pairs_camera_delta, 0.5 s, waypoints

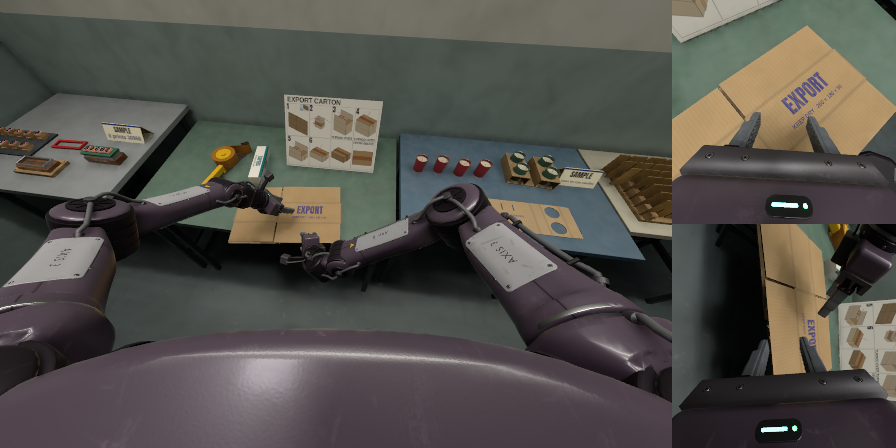R -115 63 794, -36 -26 90, 1 -96 -27, 44. L -198 -74 878, 45 7 89, 69 60 -39, 66. Base. Camera 780, 0 -54 -84

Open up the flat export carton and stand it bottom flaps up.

R: position x=+0 y=+1 z=+44 rotation rx=-0.1 ry=+0.3 rz=+0.4 | L: position x=+23 y=+25 z=+40 rotation rx=+0.1 ry=-0.1 rz=+0.0 | base forward=+0 left=+0 turn_left=+0.0
